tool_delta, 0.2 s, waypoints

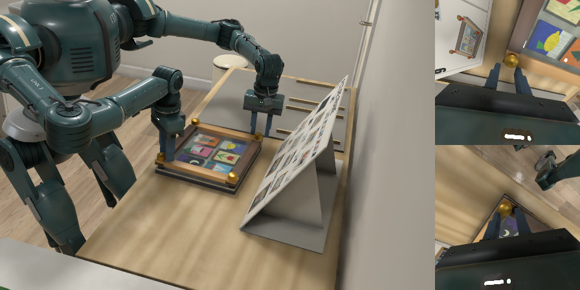R -89 647 1046, 1 100 -1, -47 1 88, 31. L 173 651 1207, 0 100 1, -97 0 24, 31. Base. Camera 1504, 4 51 86, 100 -7 0

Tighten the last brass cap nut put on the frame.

R500500500500499440500 L503501500499501440501 B500500500
